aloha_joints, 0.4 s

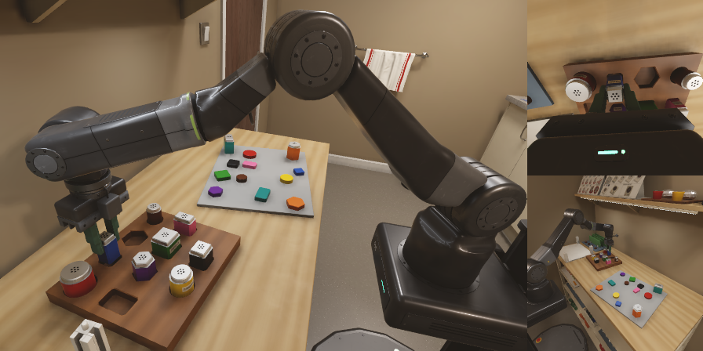R joints -20 64 42 0 74 28, 740 173 79, -1 0 -100, -15 -99 0, 29. Torso joints 499. Camera 384 537 497, 13 -86 -50, -98 -20 8
[-0.342, 1.122, 0.726, -0.001, 1.300, 0.494, 0.26, 0.499]

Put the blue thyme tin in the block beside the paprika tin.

[-0.341, 1.147, 0.741, -0.001, 1.258, 0.493, 0.16, 0.499]
